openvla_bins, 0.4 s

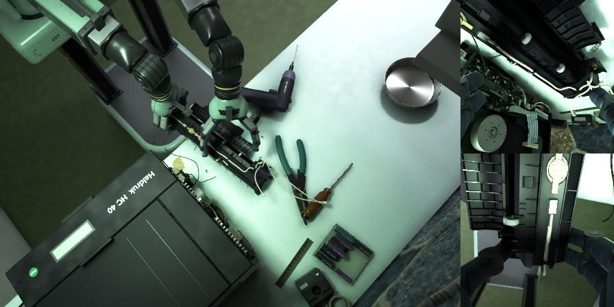R -152 -104 1027, 8 30 95, -54 82 -21, 48, tips 0 -32 144, 12 34 146, -12 31 146. L -1 -15 925, 3 81 59, 100 -6 3, 109, tips 0 64 146, 12 -62 147, -12 -62 147. Camera 1765, -9 -32 -94

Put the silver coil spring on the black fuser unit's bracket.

116 137 126 128 130 130 66 128 128 128 128 128 128 128 128 128 143 120 106 144 118 118 169 128 120 128 128 142 128 128 141 128
